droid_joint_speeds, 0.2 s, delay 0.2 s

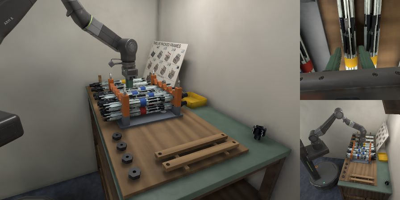R joints 24 61 60 0 58 -160, 615 -315 55, 0 0 -100, 70 72 0, 37. Torso joints 443. Base. Camera -151 -734 343, 87 34 -37, 37 -93 1

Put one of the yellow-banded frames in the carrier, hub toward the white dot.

[0.00, 0.02, 0.01, 0.00, -0.03, 0.00, 0.66, 0.000, 0.000, 0.000, 0.00]
